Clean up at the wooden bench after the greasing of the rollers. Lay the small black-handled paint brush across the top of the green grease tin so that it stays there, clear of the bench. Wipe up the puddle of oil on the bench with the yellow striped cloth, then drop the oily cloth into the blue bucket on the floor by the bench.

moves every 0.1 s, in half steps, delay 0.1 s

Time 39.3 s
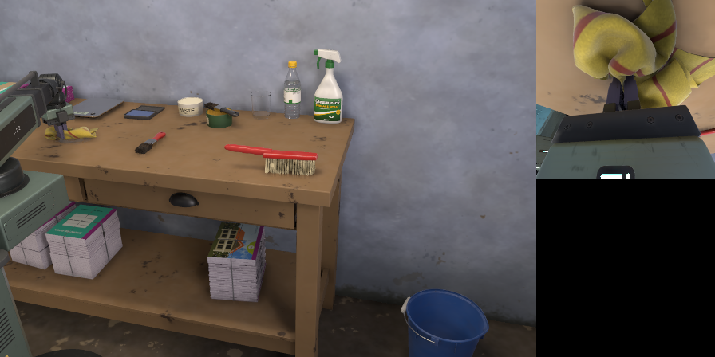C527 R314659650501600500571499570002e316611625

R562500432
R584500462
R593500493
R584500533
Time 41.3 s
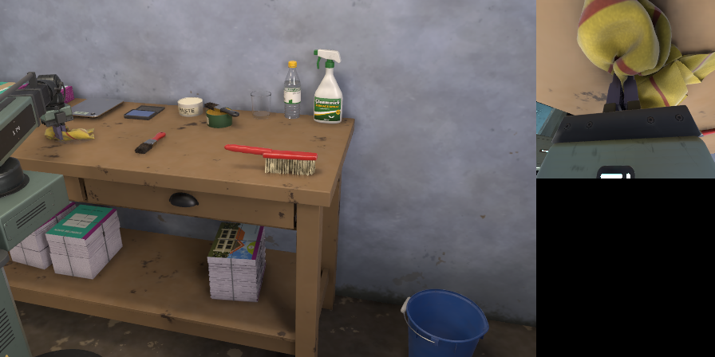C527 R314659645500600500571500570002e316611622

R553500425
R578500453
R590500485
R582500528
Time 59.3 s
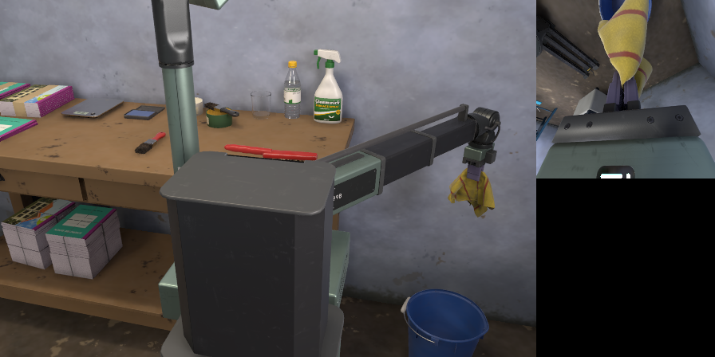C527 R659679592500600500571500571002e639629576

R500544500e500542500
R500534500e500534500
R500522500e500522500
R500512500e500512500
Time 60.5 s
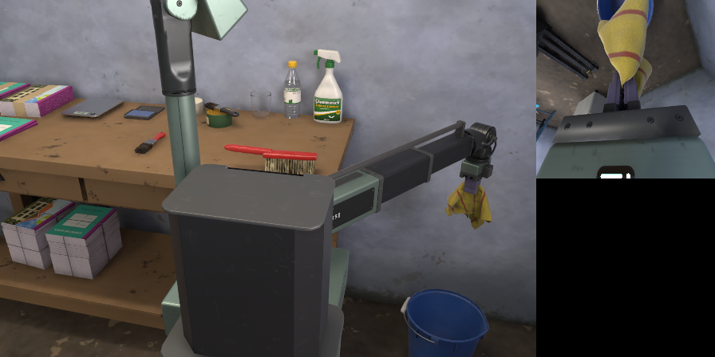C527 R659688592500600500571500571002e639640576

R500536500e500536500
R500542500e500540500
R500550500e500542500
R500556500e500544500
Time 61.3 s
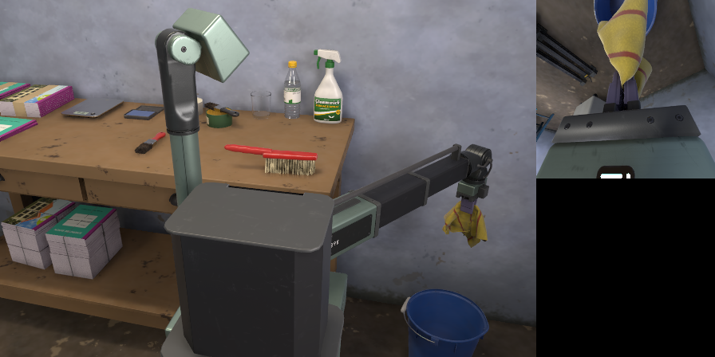C527 R659709592500600500571500571002e639659576

R500556500e500542500
R500556500e500542500
R500556500e500542500
R500556500e500542500
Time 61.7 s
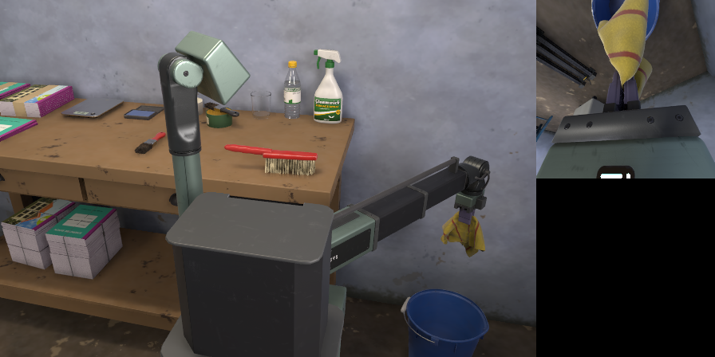C527 R659717592500600500571500571002e639669576

R500556500e500544500
R500556500e500542500
R500558500e500542500
R500558500e500542500
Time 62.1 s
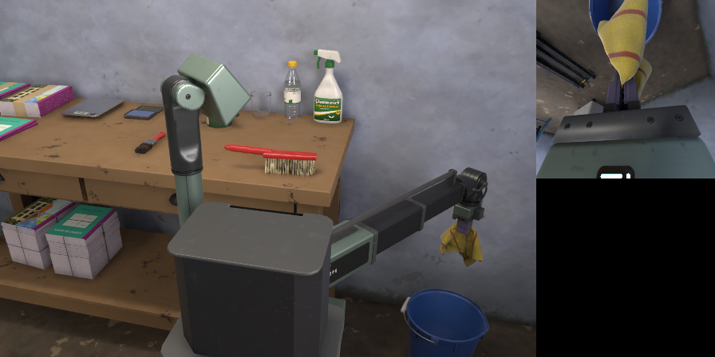C527 R659729592500600500571500571002e639679576

R500558500e500542500
R500554500e500542500
R500558500e500542500
R500558500e500542500
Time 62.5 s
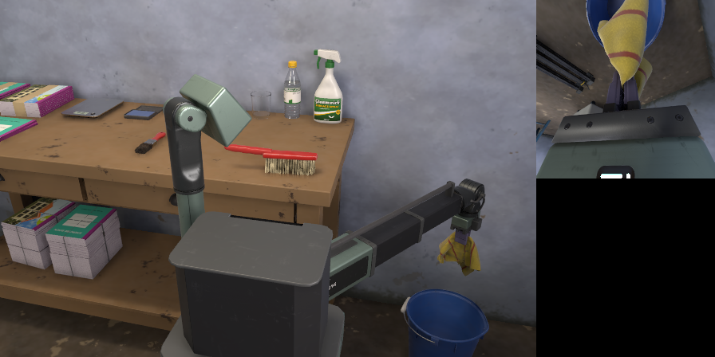C527 R659737592500600500571500571002e639689576

R500556500e500542500
R500556500e500542500
R500556500e500542500
R500556500e500542500
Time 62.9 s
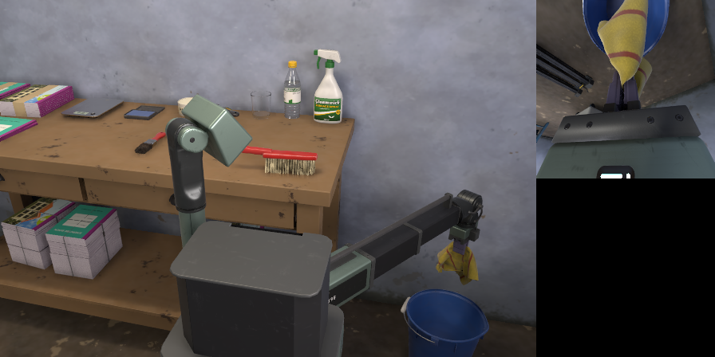C527 R659747592500600500571500571002e639699576

R500556500e500542500
R500556500e500542500
R500556500e500542500
R500556500e500542500
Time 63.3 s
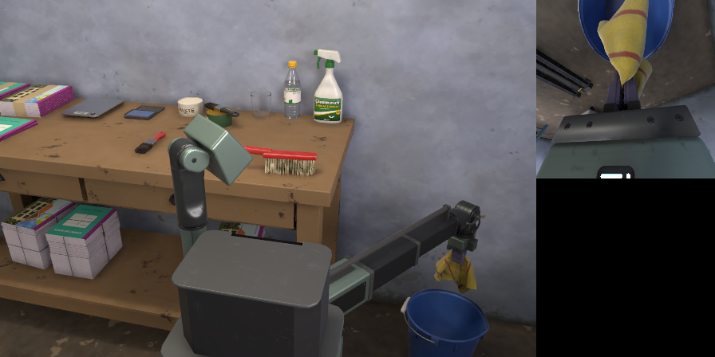C527 R659757592500600500571500571002e639709576

R500554500e500544500
R500552500e500542500
R500544500e500542500
R500534500e500534500
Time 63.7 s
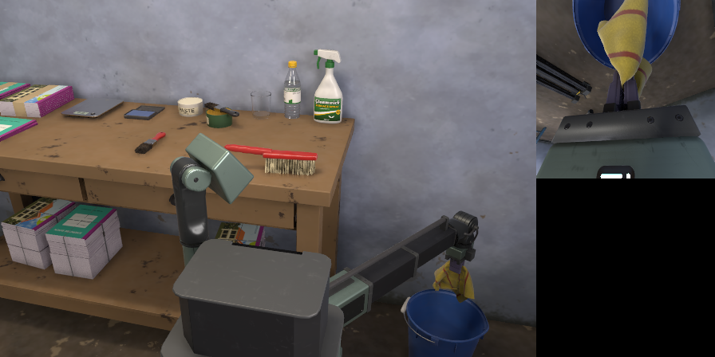C527 R659768592500600500571500571002e639719576

R500522500e500522500
R500512500e500512500
hold
hold
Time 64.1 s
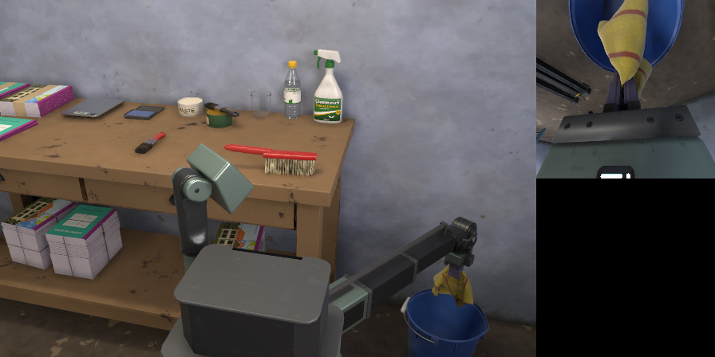C527 R659771592500600500571500571002e639722576

hold
R500500500500500500540
R500500500500500500540
R500500500500500500540
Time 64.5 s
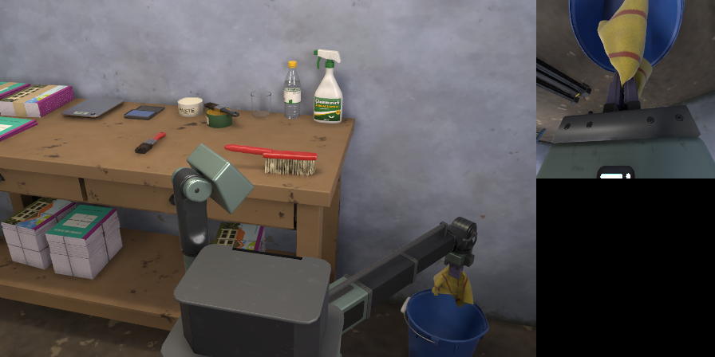C527 R659771592500600500571500571002e639722576

R500500500500500500540
R500500500500500500540
R500500500500500500540
R500500500500500500540
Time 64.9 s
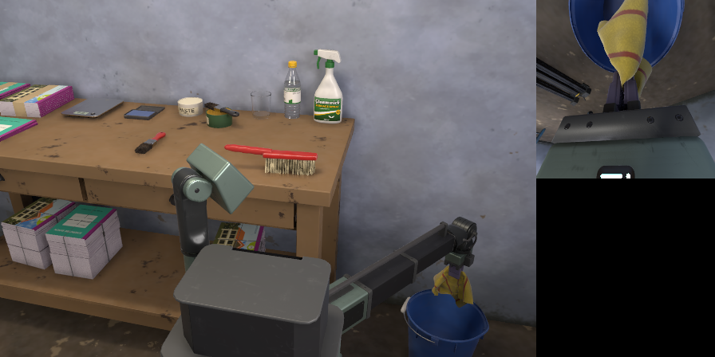C527 R659771592500600500571500571002e639722576

R500500500500500500540
R500500500500500500540
R500500500500500500538
hold
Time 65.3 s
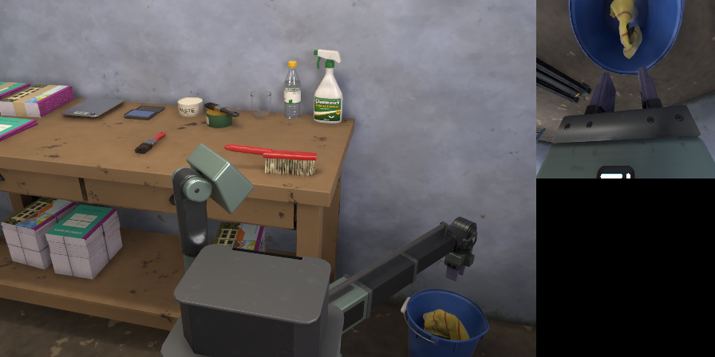C527 R659771592500600500571500571051e639722576

hold
hold
hold
R491500493500500500534
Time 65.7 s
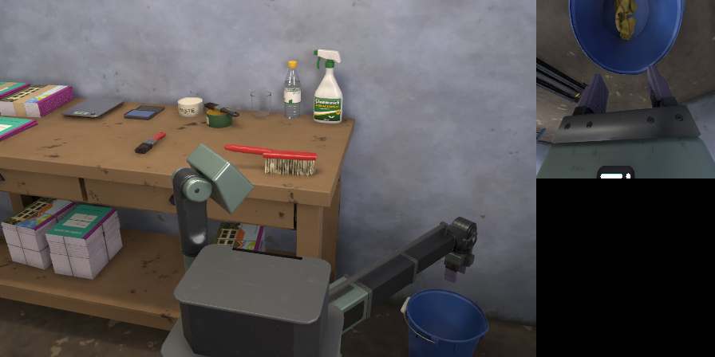C527 R659771592500600500571500571060e639722576

R476500480
R456500464
R437500451
R427500442
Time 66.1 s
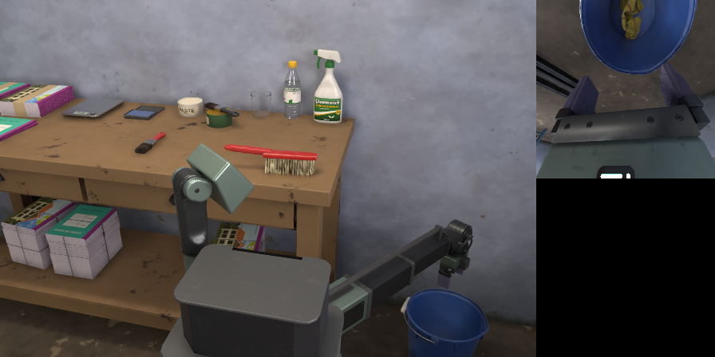C527 R649771584500600500571500571094e630722569

R427500442
R440500452
R458500468
R477500482
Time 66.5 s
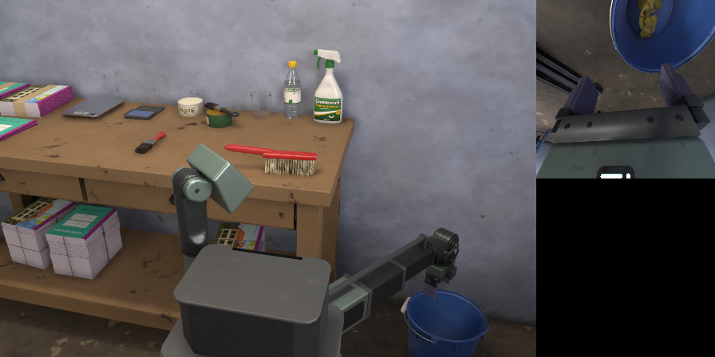C527 R636771573500600500571500571094e617722558

hold
hold
hold
R500500500
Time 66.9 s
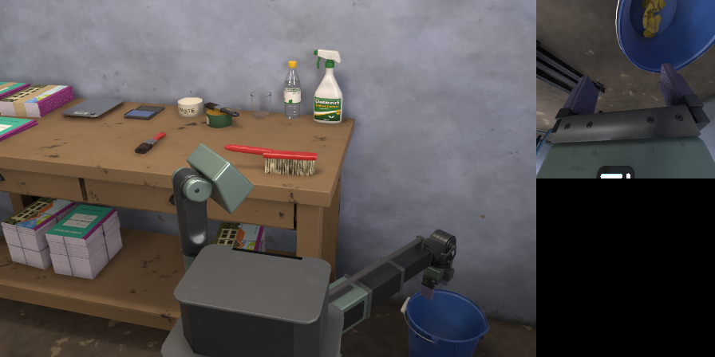C527 R635771573500600500571500571094e616722557

hold
hold
hold
hold
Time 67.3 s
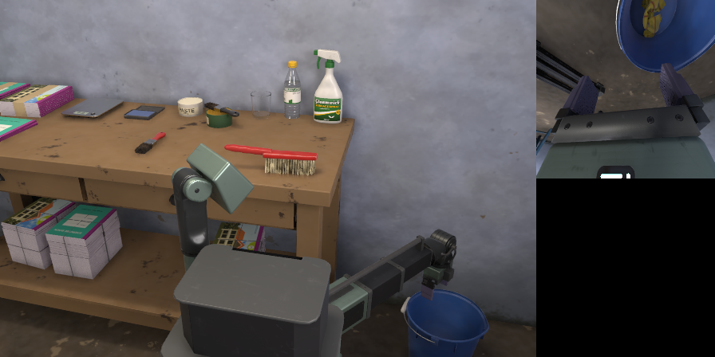C527 R635771573500600500571500571094e616722557

hold
hold
hold
hold
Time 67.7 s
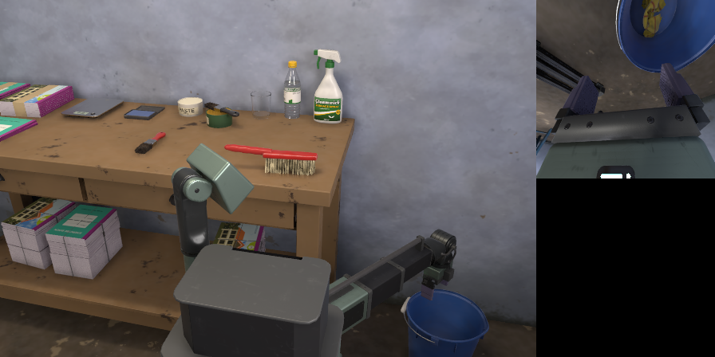C527 R635771573500600500571500571094e616722557

hold
hold
hold
hold
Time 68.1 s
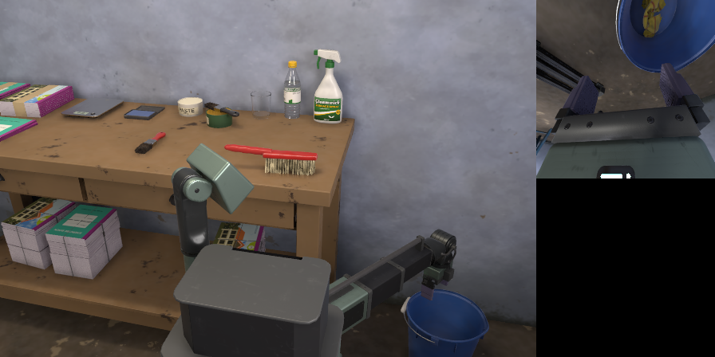C527 R635771573500600500571500571094e616722557

done
